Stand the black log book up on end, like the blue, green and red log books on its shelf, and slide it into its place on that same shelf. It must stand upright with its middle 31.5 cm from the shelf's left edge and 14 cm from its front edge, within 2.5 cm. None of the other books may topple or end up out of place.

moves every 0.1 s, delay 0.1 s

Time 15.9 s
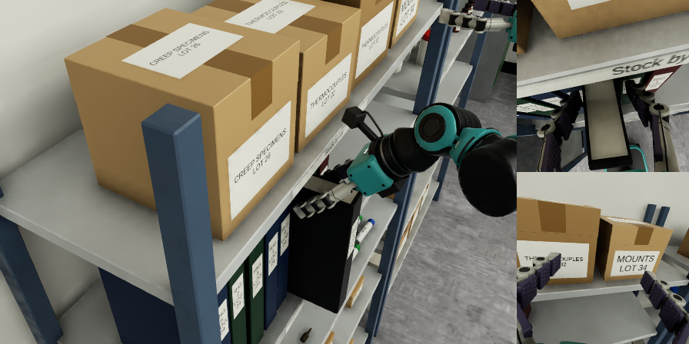C540 R591584474431507572572509568116e667618337 L523638408440572534550501586070e611609293

L503498497
L509500493
L519501488
L532504480500499500500
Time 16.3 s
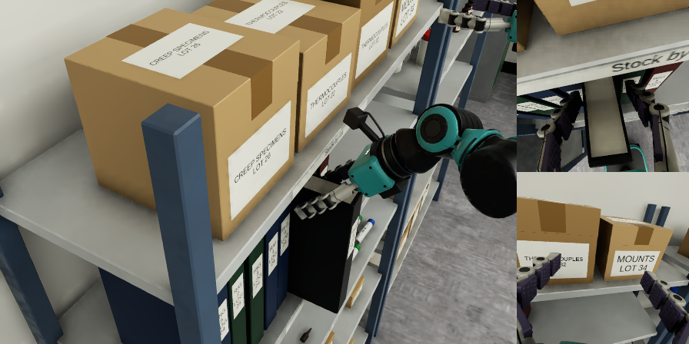C540 R591584474431507572572509568116e667618337 L524638407440572534550501586070e611609293

L543507474
L550509469
L552509468500500499500
L546508471
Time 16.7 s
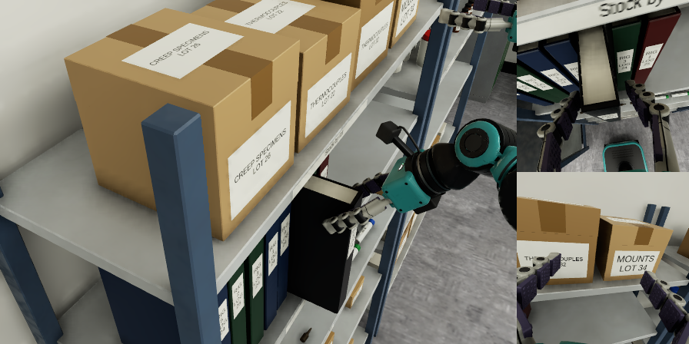C540 R591584474431507572572509568116e667618337 L536640400439572534550501587070e615610283

L536506477500501499500
L523504485
hold
hold
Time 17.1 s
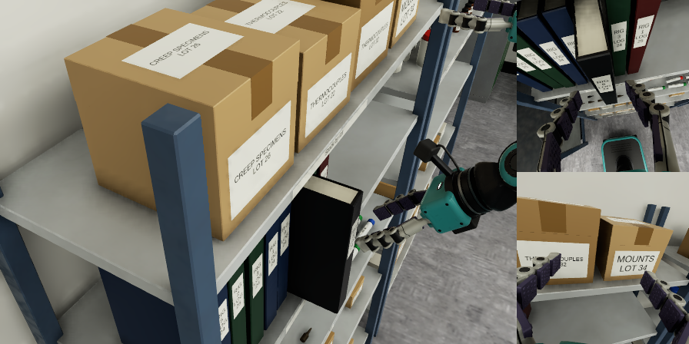C540 R591584474431507572572509568116e667618337 L547642393440572534550501586070e617613272

hold
hold
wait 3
L502509499500500500460
L502520499500500500460
